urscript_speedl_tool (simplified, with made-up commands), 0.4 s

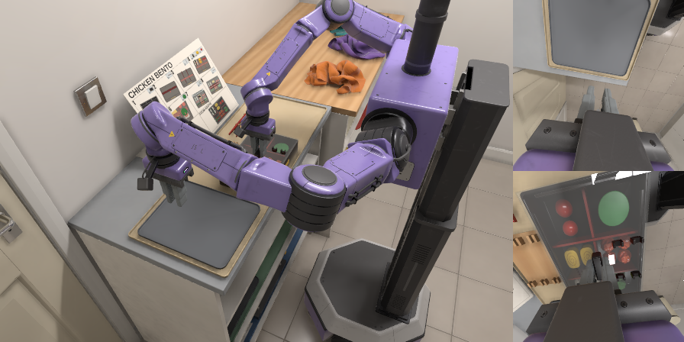R -24 773 901, 0 100 0, 90 0 -44, 16. L -214 635 582, 0 100 0, 90 0 -44, 18. Base. Camera 850, -3 69 72, 100 4 0

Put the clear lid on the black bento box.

right: speedl(in_tool([0.006, -0.006, 0.004, 0.01, 0.01, 0.01]), a=5)
right: rq_move(255)
left: speedl(in_tool([0.000, 0.000, 0.000, 0.00, 0.00, 0.00]), a=5)
left: rq_move(207)
set_base([0.000, 0.000, 0.000])
